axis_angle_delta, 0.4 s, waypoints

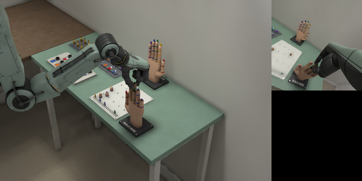R 546 3 213, 3 0 -100, 98 20 3, 2, tips 19 41 148, 21 71 150, 8 54 76, -14 52 67. Base. Camera 74 -1067 1066, 32 73 -60, 91 -41 0

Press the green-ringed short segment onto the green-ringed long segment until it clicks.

position: 0.0 0.0 -0.2; rotation: 0.67 0.74 -0.01 1.6; gripper: 0.0; thumb: 0.2 1.4 -0.4; index: 0.2 -1.4 -0.5; middle: 0.0 0.0 0.1; ring: 0.0 -0.1 0.1
base: 0.0 0.0 0.0
